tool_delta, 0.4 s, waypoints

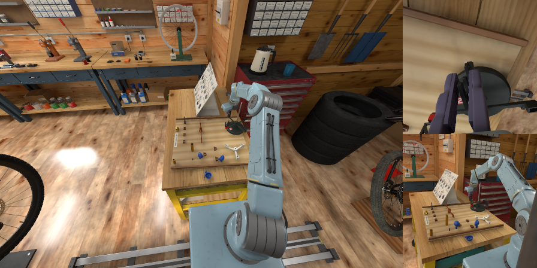R 202 603 766, -9 98 17, 87 0 49, 13. Base. Camera 709, 0 74 67, 100 0 0

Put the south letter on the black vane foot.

R500500479 B500500500
